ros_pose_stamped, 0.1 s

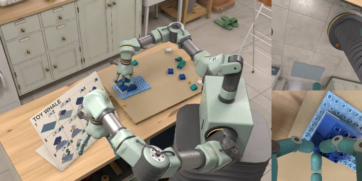R 503 -387 971, 10 7 -99, -79 -60 -12, 11, tips 0 -14 133, 12 6 132, -12 6 132. L 508 220 1199, 0 0 -100, 0 -100 0, 142, tips 0 82 147, 71 -41 147, -71 -41 147. Base. Camera 300 1015 2253, 7 -73 -68, -99 -10 1
right_pose: {position: {x: 0.5028, y: -0.3873, z: 0.9708}, orientation: {x: -0.894, y: 0.444, z: -0.029, w: 0.053}}
right_gripper: {position: 0.0114}
right_thumb: {thumb_x: 0.0000, thumb_y: -0.0136, thumb_z: 0.1328}
right_index: {index_x: 0.0123, index_y: 0.0064, index_z: 0.1319}
right_middle: {middle_x: -0.0122, middle_y: 0.0062, middle_z: 0.1321}
left_pose: {position: {x: 0.5075, y: 0.2200, z: 1.1988}, orientation: {x: -1.000, y: 0.000, z: 0.001, w: 0.000}}
left_gripper: {position: 0.1421}
left_thumb: {thumb_x: 0.0000, thumb_y: 0.0820, thumb_z: 0.1466}
left_index: {index_x: 0.0711, index_y: -0.0411, index_z: 0.1465}
left_middle: {middle_x: -0.0711, middle_y: -0.0410, middle_z: 0.1465}
base: {forward: 0.0000, left: 0.0000, turn_left: 0.000}

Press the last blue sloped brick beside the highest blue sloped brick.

right_pose: {position: {x: 0.5037, y: -0.3878, z: 0.9605}, orientation: {x: -0.894, y: 0.444, z: -0.028, w: 0.053}}
right_gripper: {position: 0.0138}
right_index: {index_x: 0.0133, index_y: 0.0083, index_z: 0.1338}
right_middle: {middle_x: -0.0134, middle_y: 0.0075, middle_z: 0.1339}
left_pose: {position: {x: 0.5074, y: 0.2198, z: 1.1990}, orientation: {x: -1.000, y: 0.000, z: 0.001, w: 0.000}}
